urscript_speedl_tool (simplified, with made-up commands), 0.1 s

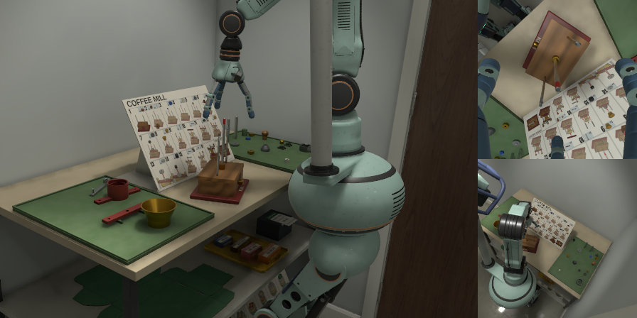R -24 305 1366, -3 100 -1, -98 -3 18, 142, tips 0 -82 147, 71 41 147, -71 41 147. Base. Camera 563, 2 32 95, 100 -6 0

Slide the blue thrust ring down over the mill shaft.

speedl(in_tool([-0.032, -0.009, -0.026, 0.00, 0.00, 0.00]), a=5)
rq_move(0)
set_thumb([0.000, 0.066, 0.001])
set_index([-0.054, -0.034, 0.001])
set_middle([0.052, -0.032, 0.001])
set_base([0.000, 0.000, 0.00])
